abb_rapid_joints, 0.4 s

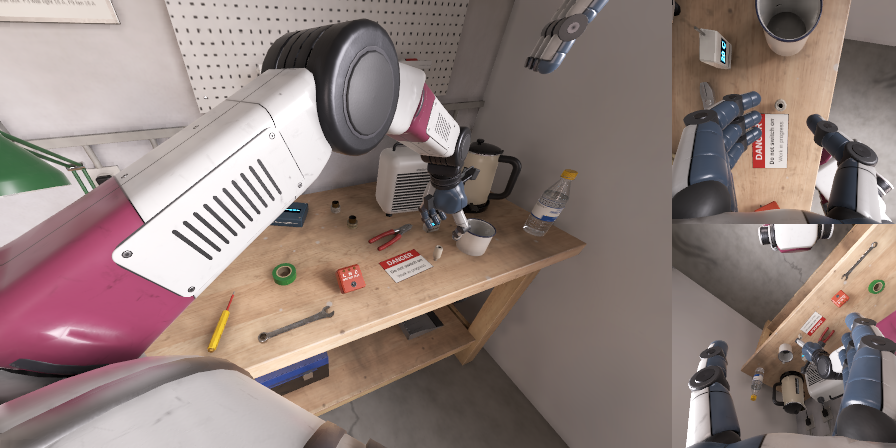R joints 148 18 76 70 137 111 144, 453 -99 1378, 0 0 -100, 0 100 0, 126, tips 0 -75 145, 23 74 147, 0 74 147, -23 74 147. L joints 124 -16 13 56 5 -44 64, 702 -20 1009, 26 -23 -94, -67 -75 0, 51, tips 0 35 145, 23 -34 146, 0 -34 146, -23 -34 146. Torso joints 224. Camera 144 36 1381, 73 33 -60, 41 -91 0
T_ROB_R: MoveAbsJ [148.0,18.3,76.3,69.7,137.5,111.5,144.3], vmax, fine, tool0;
T_ROB_R: g_MoveTo 126.1;
T_ROB_R: Set_thumb [0.0,-75.3,145.1];
T_ROB_R: Set_index [23.0,73.6,146.7];
T_ROB_R: Set_middle [0.0,73.6,146.7];
T_ROB_R: Set_ring [-23.0,73.6,146.7];
T_ROB_L: MoveAbsJ [123.9,-15.7,13.2,56.1,5.3,-44.2,64.4], vmax, fine, tool0;
T_ROB_L: g_MoveTo 51.2;
T_ROB_L: Set_thumb [0.0,35.4,144.9];
T_ROB_L: Set_index [23.0,-33.5,146.5];
T_ROB_L: Set_middle [0.0,-33.6,146.5];
T_ROB_L: Set_ring [-23.0,-33.6,146.5];
Set_torso [224.4];

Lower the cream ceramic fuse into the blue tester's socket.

T_ROB_R: MoveAbsJ [147.9,18.3,76.2,69.8,137.5,111.4,144.3], vmax, fine, tool0;
T_ROB_L: MoveAbsJ [119.8,-14.7,14.6,55.3,4.3,-40.4,60.7], vmax, fine, tool0;
T_ROB_L: g_MoveTo 51.5;
T_ROB_L: Set_thumb [0.0,35.8,145.0];
T_ROB_L: Set_index [23.0,-33.9,146.5];
T_ROB_L: Set_middle [0.0,-33.9,146.5];
T_ROB_L: Set_ring [-23.0,-33.9,146.5];
